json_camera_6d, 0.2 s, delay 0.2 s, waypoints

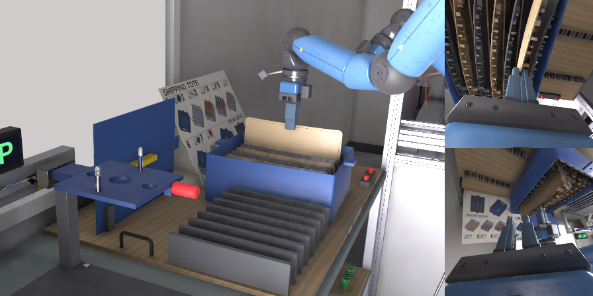R 363 -195 1481, -68 73 11, 18 30 -94, 16. L 188 -64 1405, -4 96 29, 45 -24 86, 3. Base. Camera 549, 3 -95 -30
{"right": {"position": [0.363, -0.195, 1.481], "rotation": [0.713, 0.616, 0.335, 0.178, 0.303, -0.936], "gripper": 0.016}, "left": {"position": [0.188, -0.064, 1.405], "rotation": [-0.890, -0.165, 0.424, 0.454, -0.242, 0.858], "gripper": 0.003}, "base": [0.000, 0.000, 0.000]}

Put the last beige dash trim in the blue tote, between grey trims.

{"right": {"position": [0.364, -0.194, 1.481], "rotation": [0.721, 0.612, 0.325, 0.174, 0.295, -0.940], "gripper": 0.016}, "left": {"position": [0.188, -0.009, 1.423], "rotation": [-0.887, -0.168, 0.431, 0.461, -0.242, 0.854], "gripper": 0.000}, "base": [0.000, -0.001, 0.000]}
